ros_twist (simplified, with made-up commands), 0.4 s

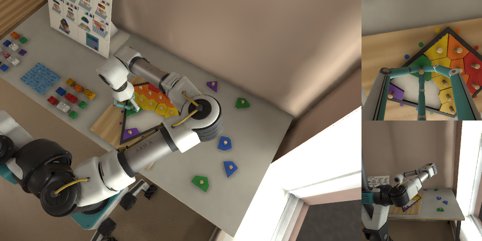R 436 -8 41, 7 4 -100, 82 -57 3, 10, tips 0 -12 199, 9 5 199, -10 6 199. Base. Camera 207 -473 941, 31 25 -92, 60 -80 -1

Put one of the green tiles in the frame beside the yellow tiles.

twist: {linear: {x: 0.004, y: 0.003, z: -0.022}, angular: {x: 0.00, y: 0.01, z: -0.02}}
gripper: {position: 0.000}
thumb: {thumb_x: 0.000, thumb_y: 0.000, thumb_z: 0.000}
index: {index_x: 0.000, index_y: 0.000, index_z: 0.000}
middle: {middle_x: 0.000, middle_y: 0.000, middle_z: 0.000}
cmd_vel: {linear: {x: 0.000, y: 0.000}, angular: {z: 0.000}}
